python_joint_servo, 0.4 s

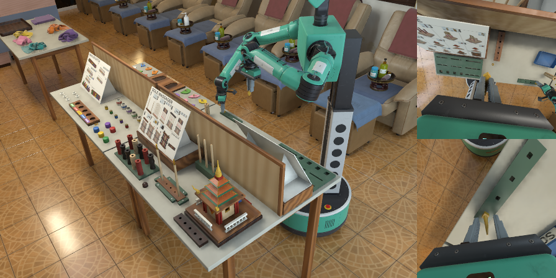R joints 71 25 -108 72 -100 61 57, 628 -153 859, -1 0 -100, 7 100 0, 32. L joints 105 74 -89 123 102 -101 89, 448 363 1278, -1 -1 -100, 62 -78 0, 8. Torso joints 821. Base. Camera 483 2085 2166, 10 -82 -57, -100 -7 -7
right.servo_j([1.239, 0.428, -1.885, 1.263, -1.743, 1.064, 1.002])
right.gripper.move(0.032)
left.servo_j([1.838, 1.288, -1.555, 2.143, 1.789, -1.755, 1.547])
left.gripper.move(0.008)
torso.move(0.821)
base.move(0.000, 0.000, 0.000)

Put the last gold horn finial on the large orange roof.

right.servo_j([1.239, 0.429, -1.885, 1.262, -1.742, 1.065, 0.999])
right.gripper.move(0.000)
left.gripper.move(0.000)
